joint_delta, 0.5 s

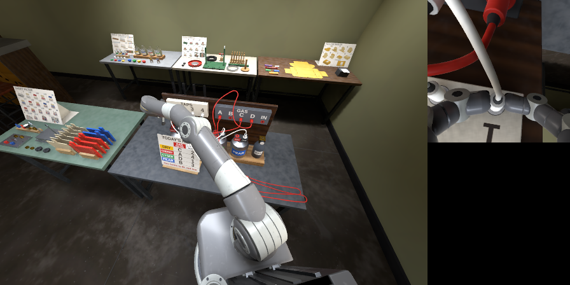R joints -18 74 35 38 -99 73 -38, 901 280 1051, 61 -30 -73, 31 94 -12, 11, tips 0 -20 158, 30 95 176, 0 14 159, -30 94 176. Torso joints 865. Base. Camera 15 142 1729, 62 -12 -77, -19 -98 0

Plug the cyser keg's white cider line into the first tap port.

R493524501447509501466489t500515492i500500500m500478487r500500500 B500500500
